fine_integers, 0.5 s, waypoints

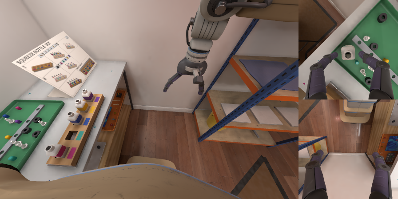R 397 -99 1067, 0 0 -100, 0 100 0, 126, tips 0 -74 146, 0 74 147. L 23 644 957, -22 18 -96, 63 77 0, 54, tips 0 36 146, 0 -35 147. Base. Camera 94 11 1377, 61 7 -79, 11 -99 0
39696,-9948,106702,-1,-31403,36,12610,0,-7440,14611,0,7366,14673,2329,64428,95699,-9634,-27030,-1354,5421,0,3557,14570,0,-3523,14653,0,0,0

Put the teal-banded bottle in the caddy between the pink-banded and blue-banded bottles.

39734,-9933,106686,-3,-31409,23,12610,0,-7436,14613,0,7360,14675,2362,64483,92769,-9620,-27026,-1378,3819,0,2716,14577,0,-2672,14661,-9,7,-1
